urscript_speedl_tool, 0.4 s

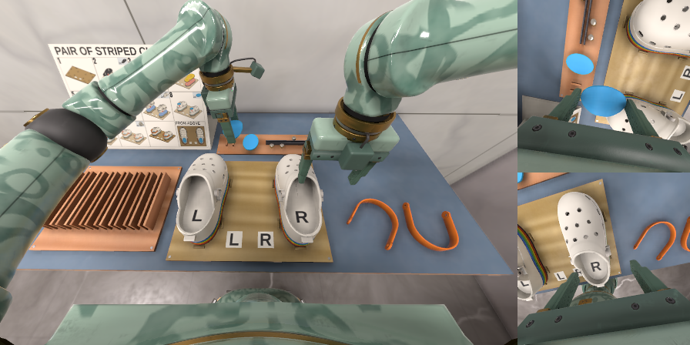R 136 284 188, -1 100 -4, 100 1 -3, 91. L -71 317 372, 11 99 0, -1 0 -100, 78. Base. Head 0 55. Camera 457, 0 82 57, 100 0 0

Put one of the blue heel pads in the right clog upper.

speedl(in_tool([-0.003, 0.227, 0.072, 0.01, 0.05, 0.19]), a=5) # right
rq_move(185) # right
speedl(in_tool([0.006, 0.009, -0.001, 0.00, 0.00, 0.00]), a=5) # left
rq_move(74) # left
set_base([0.000, 0.000, 0.000])
set_head([0.00, 0.00])
